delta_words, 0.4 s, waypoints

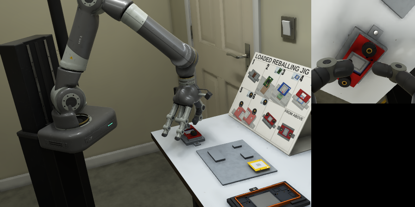R 68 579 1241, 0 100 0, -67 0 -74, 25, tips 0 -26 158, 30 123 159, 0 23 160, -30 125 157. Base. Camera 644, -4 35 93, 99 13 0

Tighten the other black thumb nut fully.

R left 4 away 13 ccw 51 close 1t500500500i500503498m500501500
